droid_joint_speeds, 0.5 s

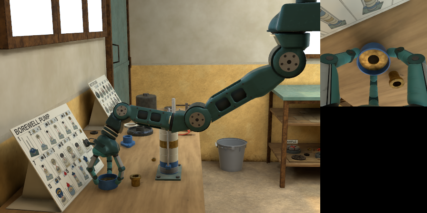R joints -21 50 50 26 -69 138, 626 259 36, 0 0 -100, -49 -87 0, 66, tips 0 -41 152, 35 20 152, -36 21 152. Torso joints 597. Base. Camera -223 1300 565, 50 -84 -20, -86 -51 -2

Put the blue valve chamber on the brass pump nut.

[-0.18, -0.03, 0.67, -0.12, -0.54, 0.36, 0.65, 0.000, 0.000, 0.000, 0.000, 0.000, 0.000, 0.000, 0.000, 0.000, 0.000, 0.000, 0.000, 0.000]
